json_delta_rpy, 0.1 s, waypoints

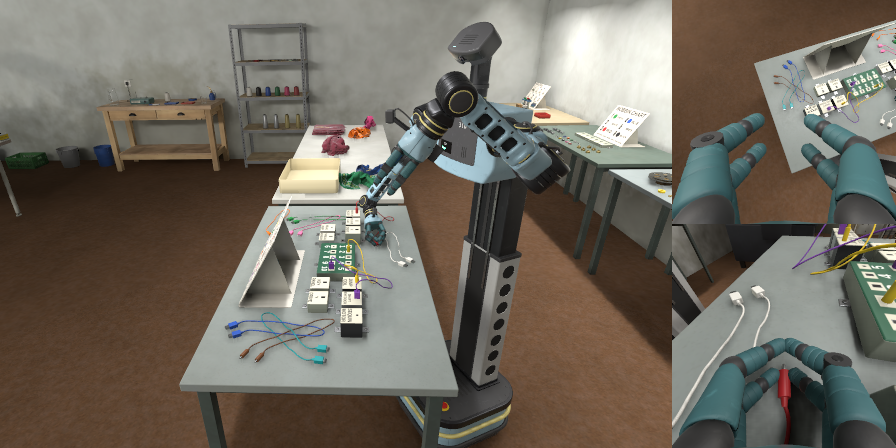R 216 -350 28, 19 85 -50, 97 -22 0, 0, tips 19 -4 130, 19 6 130, -19 12 130, -19 -12 130. L 575 361 594, 39 -40 -83, -71 -70 0, 40, tips 19 28 131, 19 -28 131, -19 -28 131, -19 28 131. Base. Camera 998 1098 888, -34 -84 -43, -92 38 -2

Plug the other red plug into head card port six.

{"right": {"position": {"x": 0.0, "y": -0.2, "z": 0.3}, "thumb": {"thumb_x": 0.0, "thumb_y": -3.6, "thumb_z": 0.0}, "index": {"index_x": 0.0, "index_y": 1.0, "index_z": -1.0}, "middle": {"middle_x": 0.0, "middle_y": -4.5, "middle_z": 0.0}, "ring": {"ring_x": 0.0, "ring_y": 5.0, "ring_z": 0.0}}, "left": {"position": {"x": 0.1, "y": 0.2, "z": -0.1}, "middle": {"middle_x": 0.0, "middle_y": 1.1, "middle_z": 0.0}, "ring": {"ring_x": 0.0, "ring_y": -0.3, "ring_z": 0.2}}, "base": {"forward": 0.1, "left": -0.2, "turn_left": 0.0}}
